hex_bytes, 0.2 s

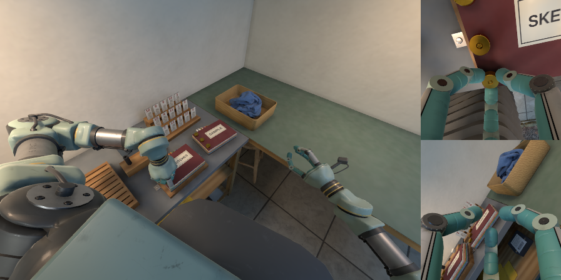R 332 505 382, -39 2 92, 10 99 2, 26, tips 0 -21 146, 18 10 146, -18 11 146. L -163 577 296, 0 100 -1, 47 1 88, 16, tips 0 16 146, 14 -9 146, -14 -8 146. Base. Head 28 48. Camera 647, 0 75 66, 100 0 0

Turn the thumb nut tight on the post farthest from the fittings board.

800800800800800800D068008008008008008008008008008077FA80080F807D14FD8800800800800800800800800800800800800800800
